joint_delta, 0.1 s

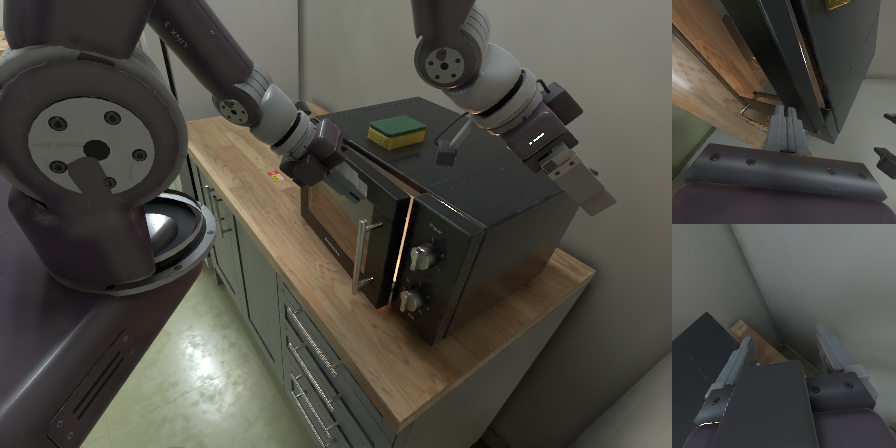R joints 50 22 12 121 54 -37 -25, 277 -620 345, 5 -81 -58, -100 -6 0, 86. L joints -58 44 21 81 141 15 99, 348 -351 239, 23 -69 -69, -13 -72 68, 4. Torso joints 946. Camera -142 -393 544, 79 12 -61, 19 -98 5

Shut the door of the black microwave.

L500522486473495491508503
